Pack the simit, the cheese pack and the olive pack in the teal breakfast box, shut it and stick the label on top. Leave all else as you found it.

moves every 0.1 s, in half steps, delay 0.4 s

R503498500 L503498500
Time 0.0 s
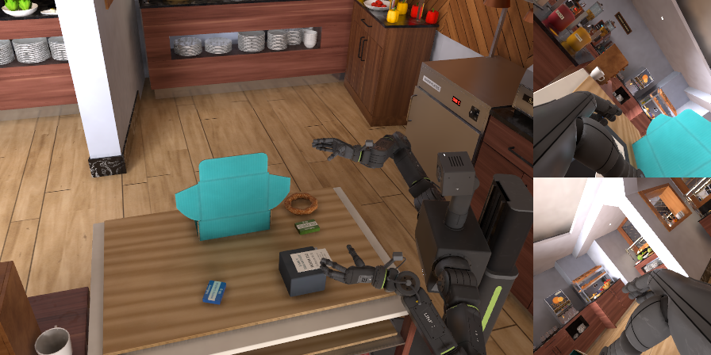C534 R552719618412504454454480586081t513490603i518589604m503590605r489590602l476588586e638748678 L551733495441490580580498560081t513510603i518411604m503411605r489410602l476412586e636780427

hold
R503492500e500494500 L503492500e500492500
R503484500e500486500 L503484500e500486500
R503476500e500476500 L503476500e500476500
R503468500e500468500 L503468500e500468500
R503460500e500460500 L503460500e500460500
R503452500e499454498 L502452499e500452500
R503444500e497448500 L502442499e500442500
R503436500e496442498 L503436500e499434498
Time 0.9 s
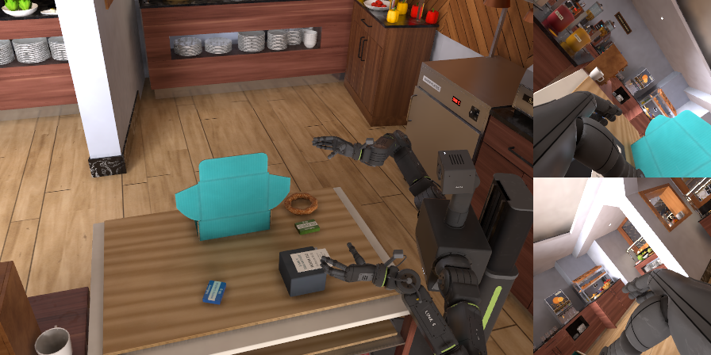C534 R552717618412504454454480586081t513490603i518589604m503590605r489590602l476588586e638746678 L551731495441490580580498560081t513510603i518411604m503411605r489410602l476412586e636778427

R501434502e497440500 L503432500e499432498
R501432502e499438498 L503432500e500432500
R503438500e499440498 L503438500e500438500
R502442499e500442500 L503442500e500442500
R502444499e499444498 L503444500e500444500
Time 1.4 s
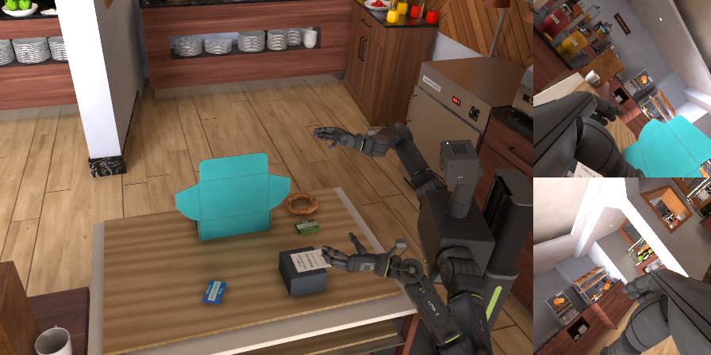C534 R552706618412504454454480586081t513490603i518589604m503590605r489590602l476588586e638737678 L551720495441490580580498559081t513510603i518411604m503411605r489410602l476412586e636768427

R503446500e500446500 L503446500e500446500
R503444500e500446500 L503444500e500444500
R503446500e500446500 L503446500e500446500
R503446500e500448500 L503446500e500448500
R503448500e498448501 L502448499e500448500
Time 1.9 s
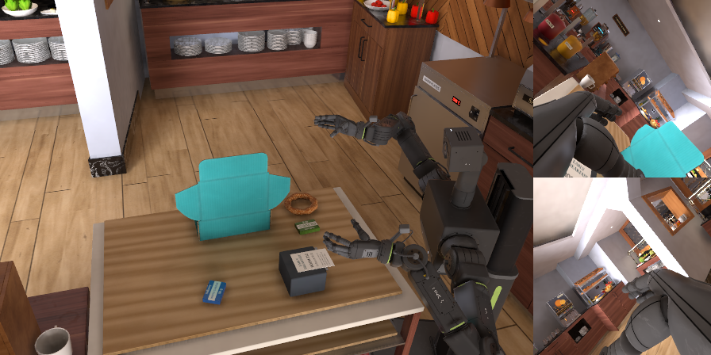C534 R552694618412504454454480586081t513490603i518589604m503590605r489590602l476588586e638725678 L552708495441490580580498560081t513510603i518411604m503411605r489410602l476412586e636756427

R503444500e498446501 L502444499e500444500
R503440500e498442501 L503440500e500440500
R503440500e500440500 L503440500e500440500
R503440500e500440500 L503440500e500440500
R503442500e500442500 L503442500e500442500
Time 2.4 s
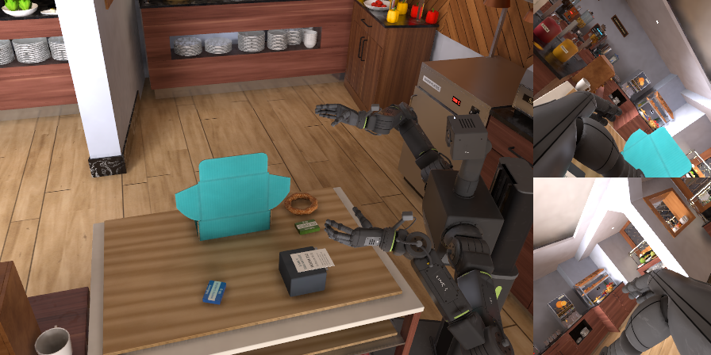C534 R552684618412504453454480586081t513490603i518589604m503590605r489590602l476588586e638714678 L551697495441490580580498560081t513510603i518411604m503411605r489410602l476412586e636745427

R503442500e500444500 L501442502e500442500
R503444500e500444500 L501444502e500444500
R503440500e500442500 L503440500e500442500
R503442500e500442500 L503440500e500444500
R503440500e499442498 L503438500e500440500
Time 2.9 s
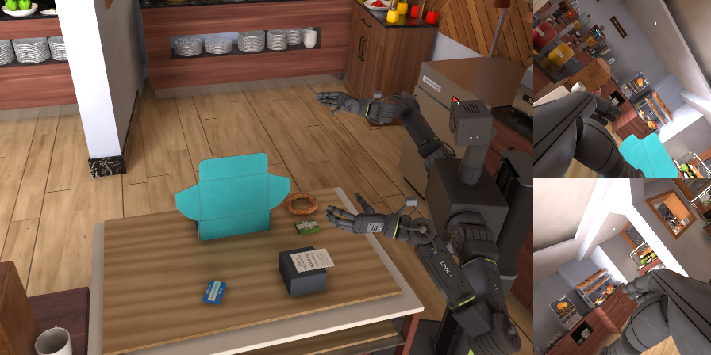C534 R552672618412504453454480586081t513490603i518589604m503590605r489590602l476588586e638702678 L551686495441490580580498560081t513510603i518411604m503411605r489410602l476412586e636733427

R503442500e499444498 L503442500e500442500
R501444502e499446498 L503444500e500444500
R503446500e500448500 L503446500e500448500
R503448500e498448501 L503448500e500448500
R503444500e498446501 L503446500e500446500
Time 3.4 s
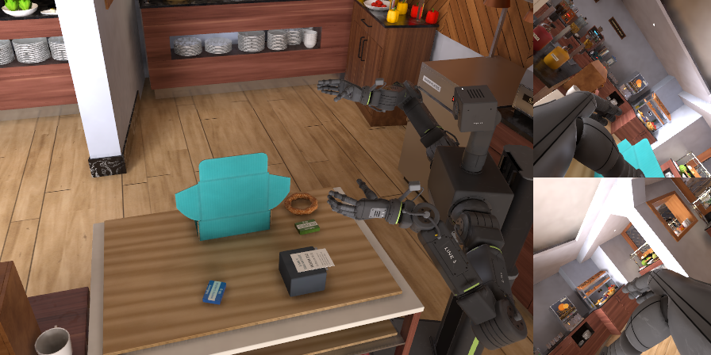C534 R552660618412504454454480586081t513490603i518589604m503590605r489590602l476588586e638691678 L551674495441490580580498559081t513510603i518411604m503411605r489410602l476412586e636722427

R503442500e500444500 L503444500e502444499
R503444500e500446500 L503444500e500446500
R503446500e500446500 L503446500e500446500
R503446500e500446500 L503446500e500446500
R503448500e500446500 L503446500e502446499
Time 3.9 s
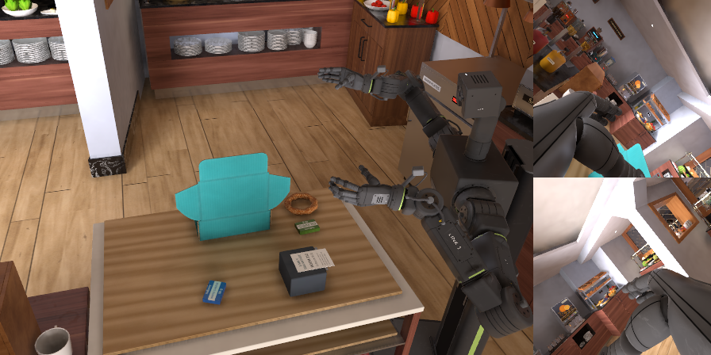C534 R552650618412504453454480586081t513490603i518589604m503590605r489590602l476588586e638680678 L551663495441490580580498560081t513510603i518411604m503411605r489410602l476412586e636711427

R503446500e500446500 L503444500e502446499
R503444500e498446501 L504444499e500446500
R503440500e497444500 L504442499e500442500
R503442500e500444500 L503442500e500442500
R503446500e500446500 L503444500e500444500
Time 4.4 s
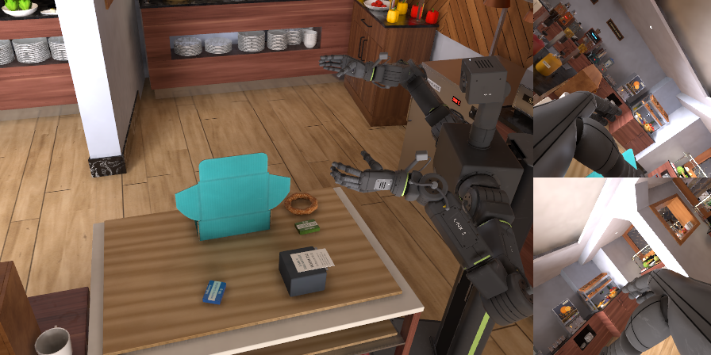C534 R552639618412504453454480586081t513490603i518589604m503590605r489590602l476588586e638669678 L551653495441490580580498559081t513510603i518411604m503411605r489410602l476412586e636700427

R503448500e500448500 L503446500e500446500
R503450500e500450500 L503450500e500452500
R503456500e500452500 L503456500e500458500
R503462500e501456502 L503464500e501466502
R503472500e500466503 L503472500e501474502
